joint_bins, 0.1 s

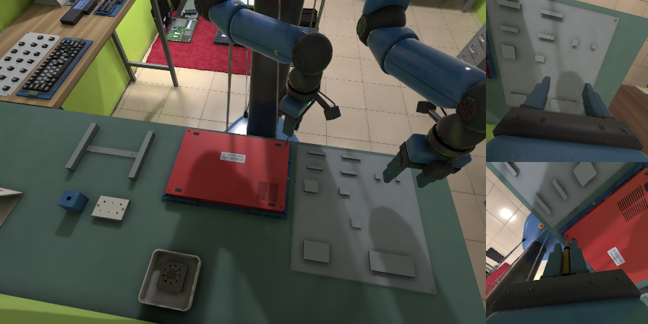R joints -48 7 95 0 -102 168, 345 83 99, 0 0 -100, 87 -49 0, 18. L joints 17 9 98 0 -108 -17, 473 337 136, 0 1 -100, 0 100 1, 63. Torso joints 788. Base. Camera 789 14 633, -51 -7 -86, -16 99 2

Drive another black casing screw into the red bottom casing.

128 128 130 128 126 128 1 128 128 128 128 128 128 171 128 128 128 128
